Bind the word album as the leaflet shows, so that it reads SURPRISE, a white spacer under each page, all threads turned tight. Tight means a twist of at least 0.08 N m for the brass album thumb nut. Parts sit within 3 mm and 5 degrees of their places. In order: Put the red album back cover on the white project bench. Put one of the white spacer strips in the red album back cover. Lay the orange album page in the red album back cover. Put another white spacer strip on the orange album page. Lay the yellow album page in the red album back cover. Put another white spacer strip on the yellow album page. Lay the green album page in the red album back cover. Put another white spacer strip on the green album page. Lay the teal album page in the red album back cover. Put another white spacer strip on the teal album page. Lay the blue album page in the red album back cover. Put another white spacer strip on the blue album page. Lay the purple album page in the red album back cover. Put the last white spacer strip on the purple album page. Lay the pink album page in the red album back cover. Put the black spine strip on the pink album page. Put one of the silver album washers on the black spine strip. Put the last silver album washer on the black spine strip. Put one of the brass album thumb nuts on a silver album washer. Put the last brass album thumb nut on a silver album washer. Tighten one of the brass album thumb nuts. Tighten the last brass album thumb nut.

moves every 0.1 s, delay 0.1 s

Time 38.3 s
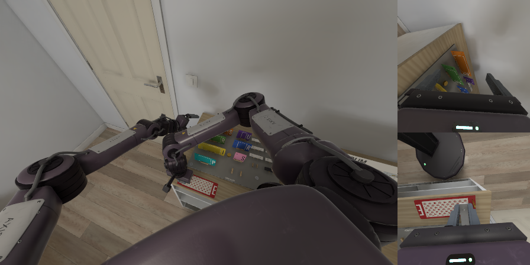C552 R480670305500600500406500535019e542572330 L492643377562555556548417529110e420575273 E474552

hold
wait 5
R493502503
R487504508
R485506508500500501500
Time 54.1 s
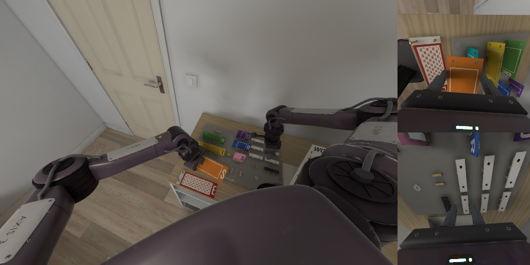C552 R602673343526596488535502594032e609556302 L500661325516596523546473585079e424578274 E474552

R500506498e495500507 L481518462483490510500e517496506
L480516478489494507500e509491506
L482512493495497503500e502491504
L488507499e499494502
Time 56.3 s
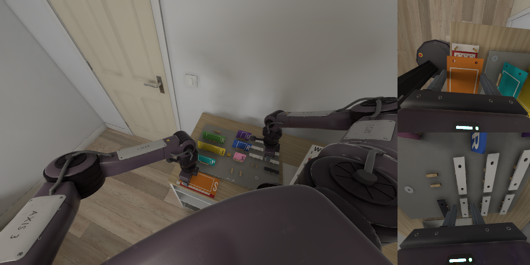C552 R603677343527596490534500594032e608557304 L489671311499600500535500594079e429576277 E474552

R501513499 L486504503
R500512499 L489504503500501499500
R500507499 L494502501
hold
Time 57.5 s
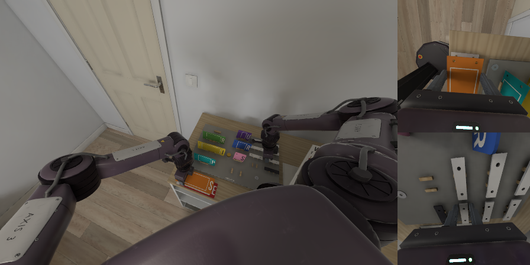C552 R603683343528595490534500594020e606559307 L483675313500600500535500594079e426577275 E474552

L499520499
L500521499
L500519499
L500511499501500500500
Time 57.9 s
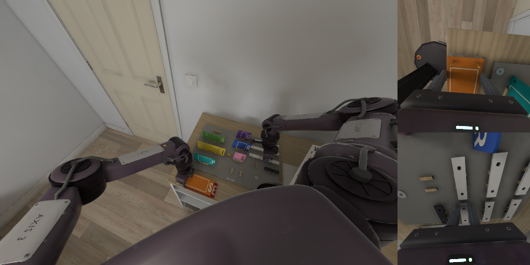C552 R603683343528595490534500594019e606559307 L483683313500600500535500594079e429581274 E474552

hold
L499499498
hold
R499497498500499500500 L499499498500500500517
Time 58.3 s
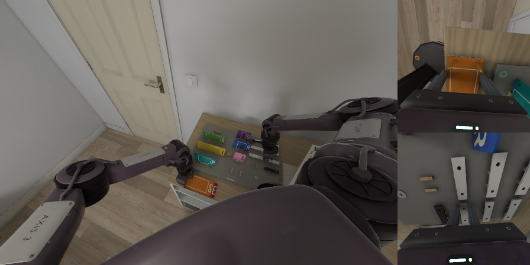C552 R603683343528595490534500594019e605559307 L483686313500600500535500594079e430583274 E474552

R494489496500498500500
R486481493500495500500
R470483484500488500500
R452489476500482500500
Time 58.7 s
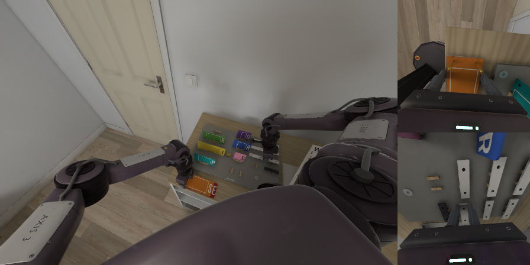C552 R600679341528595491530500595019e607557304 L483686313500600500535500594090e430583274 E474552

R444493472500479499500 L499499499
R442494472500479500500
R442494472500479500500e482507520 L500498499
R443493472500478500500e475508525 L500495499
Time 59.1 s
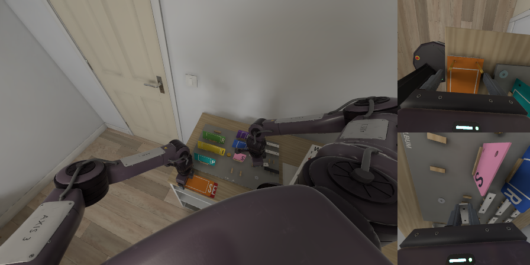C552 R578675331530595500500500600019e606558307 L483686313500600500535500594096e430583274 E474552

R443493472500478500500e467510529 L500484499
R442493472500479500500 L499472500
R441494472500479500500 L499462510504503497500
R441494471499478500500e442517529 L499457522509506495500
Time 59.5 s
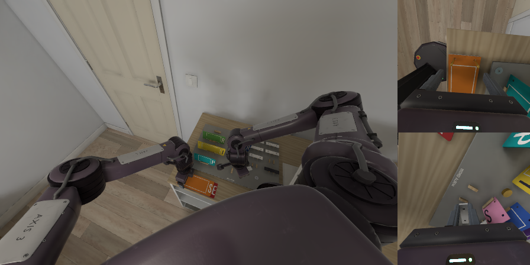C552 R552672318528595510467499595019e592563319 L483680313500600501535500594096e428580275 E474552

R440493471499478500500e427507530 L499460537514508492500
R440493474500479500500e412494527 L500467547517510489500
R439493479500478500500e407484517 L499471551518512489500
R437493484500478500500e410479504 L500471551519512489500
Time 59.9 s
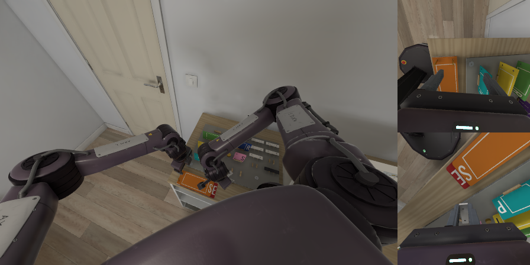C552 R527670307523595519438500579019e560566331 L483663329513597519544477587096e418571274 E474552

R437493492500479500500e426482494 L500474551519512488500
R436493498500479500500e445490489 L501477551519512488500
R437494502500480500500e458495488 L501480551520512488500
R441496505500482501500e466495488 L501482550520512488500
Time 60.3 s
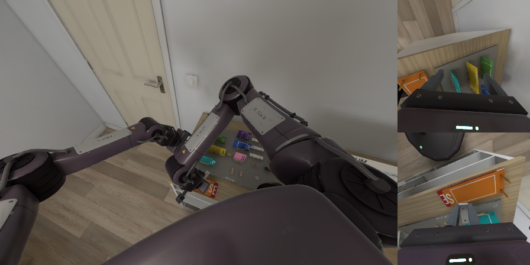C552 R500667303517595525416500554019e528559330 L484652352534585540552447567096e412568272 E474552

R458502505500487501500 L500485549519511488500
R477508503500493501500 L500487545518510489500
R491508500500497501500 L501490535515508492500
R498504500 L501493523510506494500
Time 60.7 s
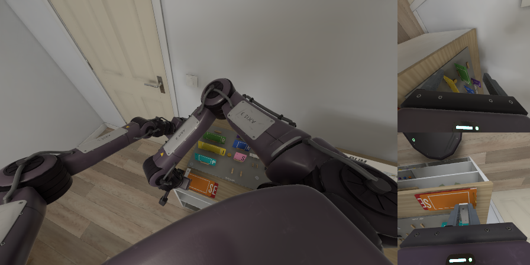C552 R481668305511595528407500537019e517559325 L484645374555564554550423540096e415572272 E474552

R500501499500499500500 L501496511505503496500
L501498502502501499500
hold
hold
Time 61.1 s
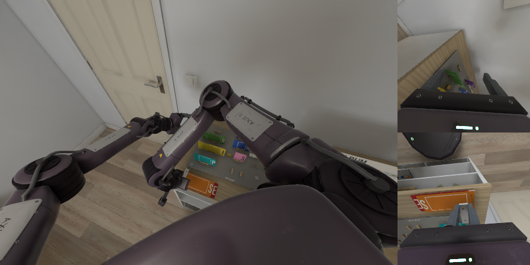C552 R479670305510595528406500535019e515560324 L483643380562555556548417529096e419575273 E474552

hold
R501500499
R502500499 L501500498
R503501499 L502500498
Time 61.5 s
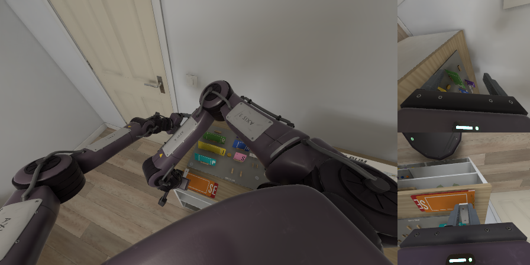C552 R479670305511595528406500535019e516560325 L484643380561555556548417529096e419575273 E474552

hold
hold
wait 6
R500498499
hold
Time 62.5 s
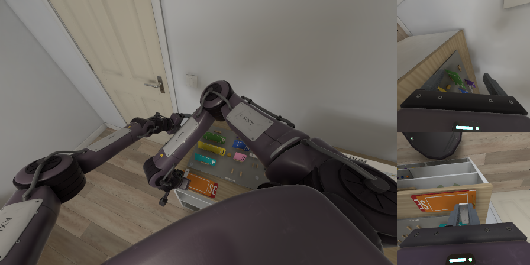C552 R480670305511595528406500535019e516560325 L484643380561555556548417529096e419575273 E474552

R500499499
hold
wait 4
R493501503
R487503508
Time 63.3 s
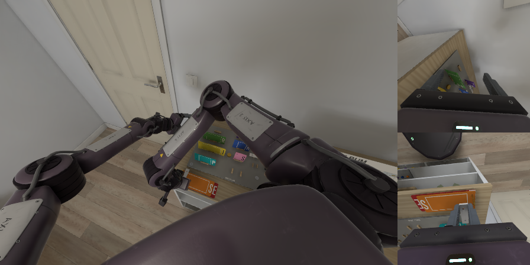C552 R480670305511595528406500535019e516560325 L484643380561555556548417529096e419575273 E474552

R486504508
R488505506500499501500
R493503503
hold
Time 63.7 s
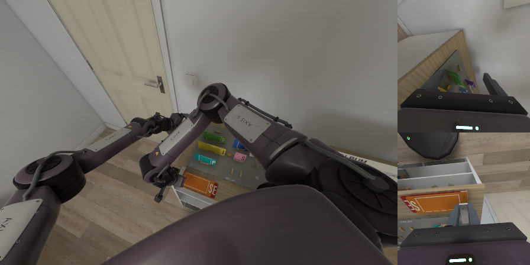C552 R474672309510596528406500534019e514561323 L484643380561555556548417529096e420575273 E474552

hold
hold
R501502500500500499500
R501505500
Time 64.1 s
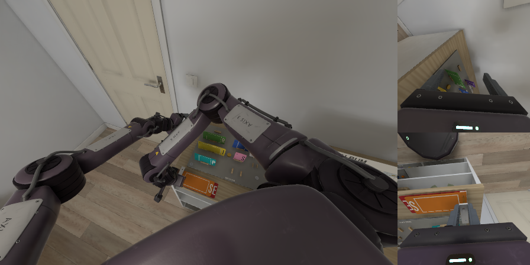C552 R474672309510596528406500534019e514561323 L484643380561555556548417529096e419575273 E474552

R501507500
R501508499
R501513498
R500519499
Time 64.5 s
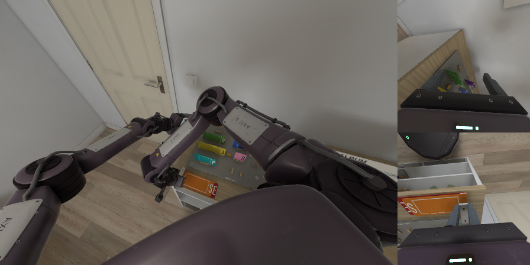C552 R474676309511595528406501534019e513563323 L484643380561555556548417529096e420575273 E474552

R500520499
R501518499
R500511499
hold
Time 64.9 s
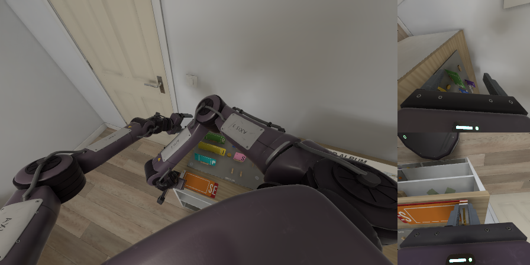C552 R474684309511595528406501534019e512569321 L484643380561555556548417529096e420575273 E474552

hold
hold
R501499499500500500513
hold
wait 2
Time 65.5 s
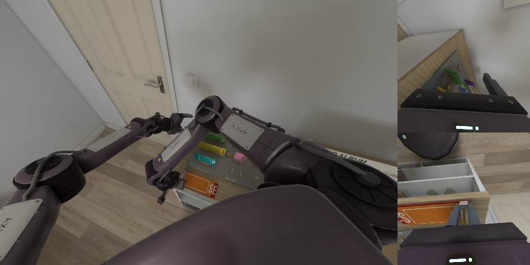C552 R474685309511595528406500534019e512569321 L484643380561555556548417529096e419575273 E474552

hold
hold
R500497499
R500485499e498489502
R502471500500501500500
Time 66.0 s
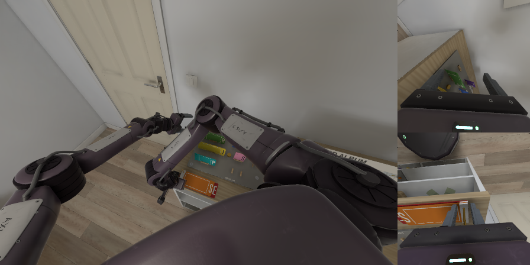C552 R474684309511595528406500534032e512569321 L484643380561555556548417529096e419575273 E474552

R508460505500506501500
R517457512499513502500
R531468522498523504500
R542482531497532506500
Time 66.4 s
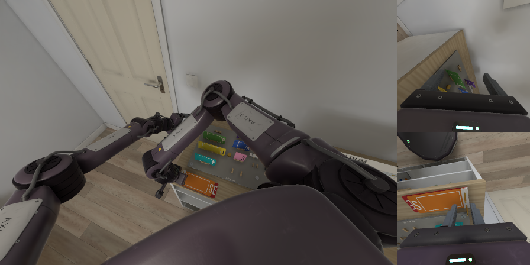C552 R477669312512596526410499543032e519559326 L484643380561555556548417529096e420575273 E474552

R547489535496537507500e566490516
R547490536497537508500e567489509
R546490535497536507500
R546490534497536507500
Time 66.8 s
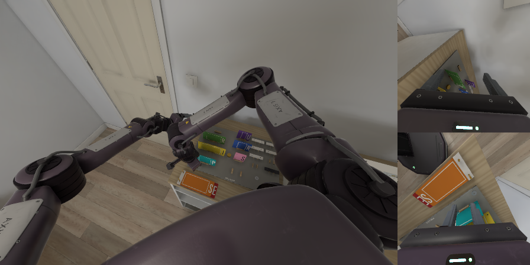C552 R496662326512598515444494583032e546554333 L484644380561555556548417529096e419575273 E474551

R544489534497537507500 L499498498
R544489534497537507500
R543490535497535507500e546496484
R540493533497532506500
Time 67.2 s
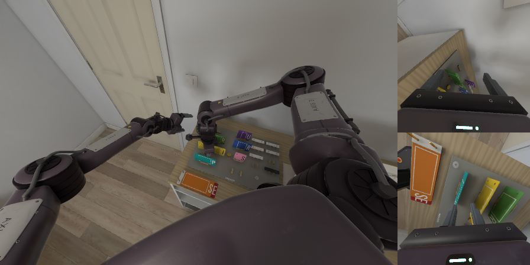C552 R516658342506600504498496600032e574552329 L484643380561555556548417529096e419575273 E474552

R527503521498522504500
R513513509499511502500
R504512503500505500500
R500505500
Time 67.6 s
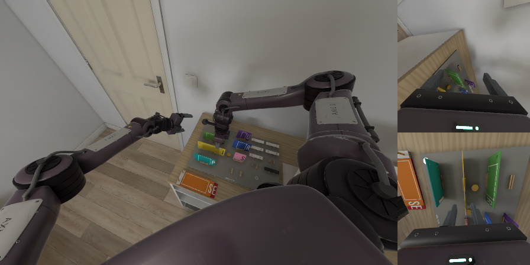C552 R528659353500600500532501595032e585552324 L483643380561556556548417529096e418575273 E474552

R500501499
hold
hold
hold
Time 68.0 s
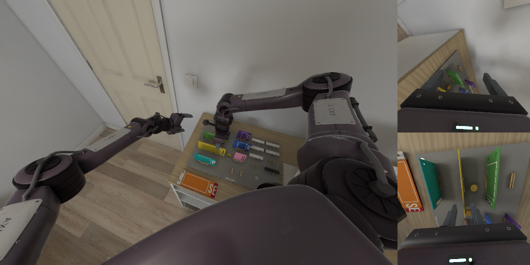C552 R528661354500600500534500594032e585553324 L484643380561555556548417529096e419575273 E474552

hold
hold
R498498498
R498498498
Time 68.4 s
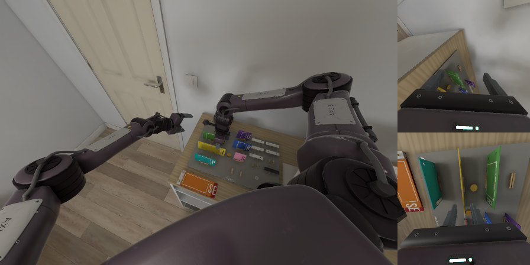C552 R528661354500600500533500594032e585553324 L484643380561555556548417529096e419575273 E474552

hold
hold
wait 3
R500507498
R500515498
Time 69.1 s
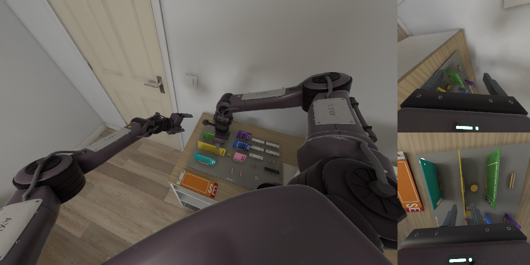C552 R528661354500600500533500594032e585553324 L484643380561555556548417529096e419575273 E474552

R501517499
R501515499
R500508499501501501500
R500501499
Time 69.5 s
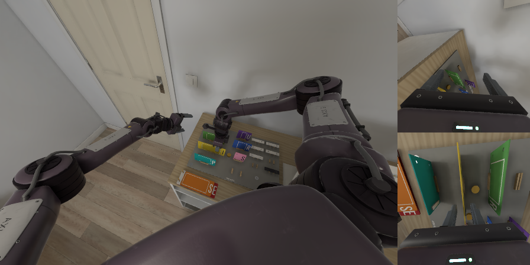C552 R528669353500600500534500594032e583556325 L484643380561555556548417529096e419575273 E474552

R500499498500500500500
hold
hold
R499499499500500500468
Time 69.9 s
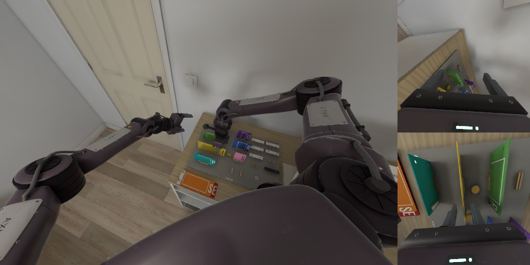C552 R528669353500600500534500594032e583557325 L484643380561555556548417529096e419575273 E474552

hold
hold
hold
hold
hold
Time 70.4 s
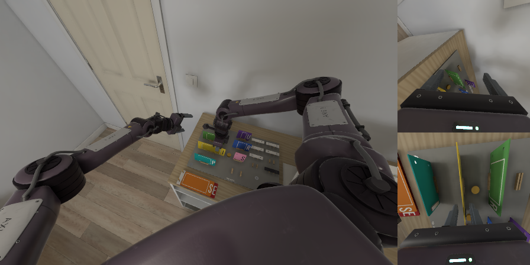C552 R528669353500600500534500594019e583557325 L484643380561555556548417529096e419575273 E474552

hold
hold
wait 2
R500487498
R500476498500501501500e504489499
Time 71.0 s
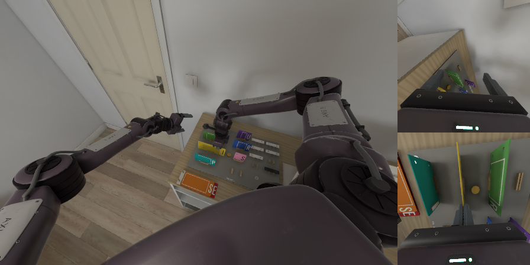C552 R528669353500600500534500594001e583557325 L484643380561555556548417529096e419575273 E474552

R502470499496506505500
R504470500491511509500 L502498496
R505473500487514511500 L512497491
R505476501486515512500 L525495484
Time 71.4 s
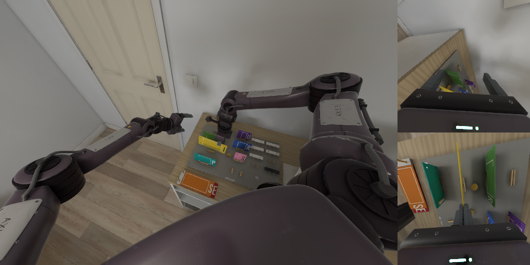C552 R529657354492599494542509590001e589552322 L484643380561555556548417529096e419575273 E474552

R505477502487515513500 L539493476e500500500
R505477501487515513500 L549492471e505501502
R504478501487515513500 L554495474e515504505
R504480501488514512500 L552501483e526507508
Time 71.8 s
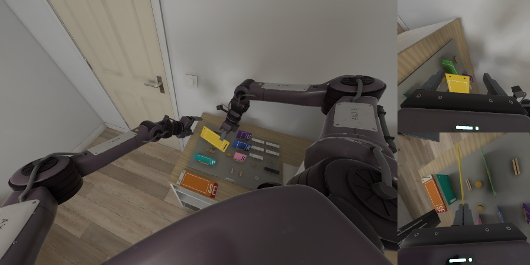C552 R531647355470593478557536574001e596551317 L500641371561556556548417529096e418575272 E474552

R503484501490511509500 L538508497
R501489501494507506500 L522511507
R500494500497504503500 L509507506
L501502501
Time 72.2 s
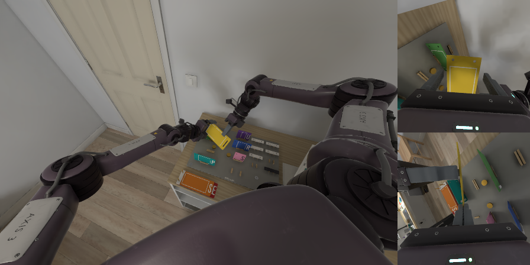C552 R532640356453584471561554558001e599552314 L517644370561556556548417529096e428578275 E474552

hold
hold
hold
hold
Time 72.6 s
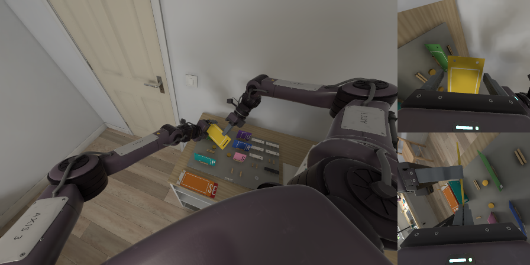C552 R533640356452583471562555556001e600552314 L518645370561555556548417529096e430579276 E474552

R501500499
hold
hold
hold
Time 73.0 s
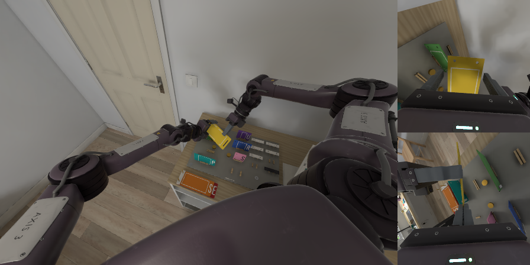C552 R533640356452583471562555556001e599552314 L518645370561556556548417529096e430579275 E474552

R500499498 L499497497500500499460
L499496497500500499460
L499497498500500499460
hold
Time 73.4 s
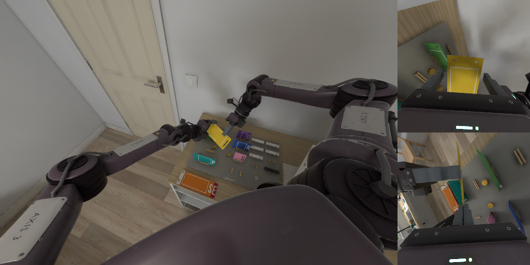C552 R533640356452583471562555556001e599552314 L518644370562555556547417529096e429579275 E474552

R499499498
hold
hold
hold
L499499498501500500460
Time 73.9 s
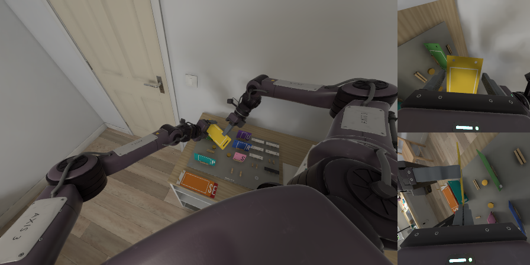C552 R533640356452583471562555556001e599552314 L518644370562555556547417529081e429579275 E474552

L500498498501500500490
L500499498500501500490
L500499498500501500490
hold
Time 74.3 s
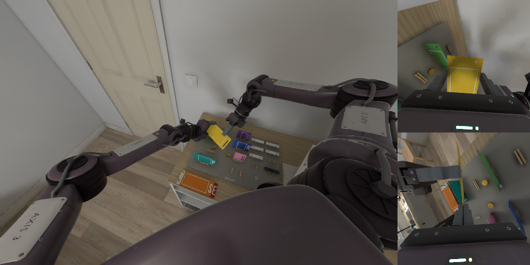C552 R533640356452583471562555556001e600552314 L518644370562555556547417529079e429579275 E474552

hold
L499498498
hold
L498498498
hold
L499498498
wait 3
R500500498500500500531
hold
hold
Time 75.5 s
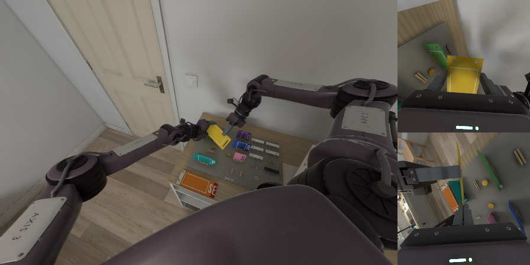C552 R533640356452583471561555556001e600552313 L518644370562555556547417529079e429578275 E474552

R500499498
hold
hold
R503493500
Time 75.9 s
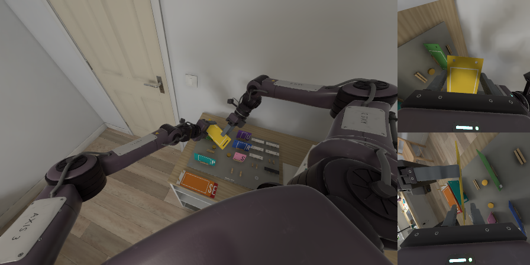C552 R533640356452583471562555556032e600552313 L517644370563555556547417529079e429578275 E474552

R509482504
R518480502502498498500 L496498493499499501500
R528488493504494495500 L490496484497498502500
R533505480507491492500 L486501474493495504500
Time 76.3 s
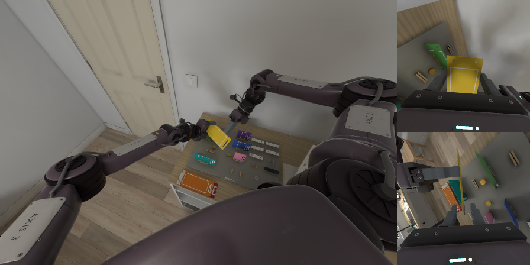C552 R538635357453584472561554558032e601551312 L517644369562555556547417530079e428578275 E474552

R534524469510489490500 L485510465487492508500
R535537468511487489500 L486516460484490510500
R539543475512485488500 L486518458482489511500
R542544487513485488500 L485519457482489511500e504497503
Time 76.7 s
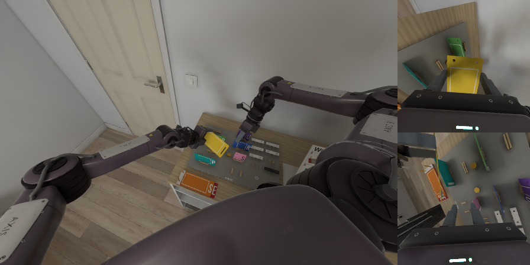C552 R553644347470593478557536574032e609552303 L511647356549570551551429548079e420576273 E474552

R544544500513485488500 L484519457482488512500e507497504
R543542510512486488500 L484519456481488512500e512500505
R541541514512487488500 L484518455481489511500e516503505
R531536513510490491500 L484518454481489511500
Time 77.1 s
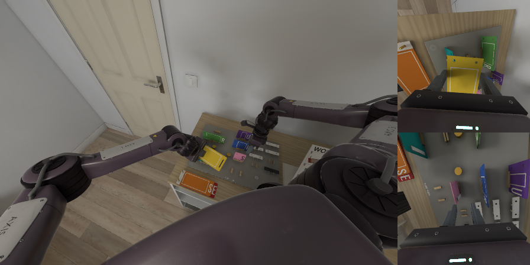C552 R572663347491599491542512590032e611553300 L504656337528589536550454574079e421576274 E474552

R517527507505495495500 L485518453481488511500
R505518502502498498500 L484518455482489511500
R501509499 L481518458483489511500e519499506
L480517469486491509500e514493507
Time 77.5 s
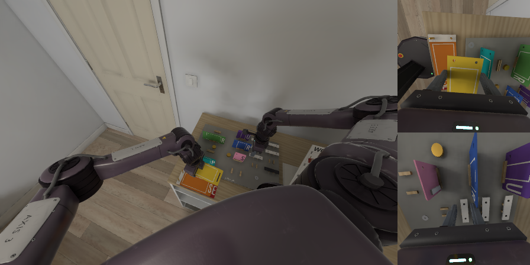C552 R581677351500600499534501594032e608556304 L497664318509599514541484590079e427579275 E474552

R500499499 L481514487492496505500e506491505
R499499499 L485510497e501493503
L491504500499499500500e500496501
L496501499
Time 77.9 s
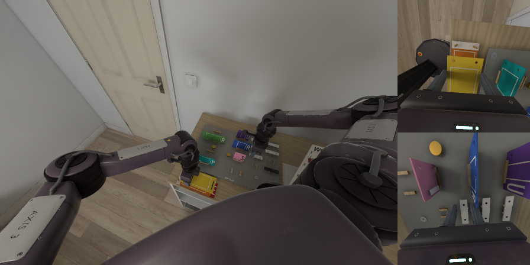C552 R581678351500600500534500594032e608556304 L490670311500600501534499594079e429576277 E474552

L499500499
hold
hold
hold
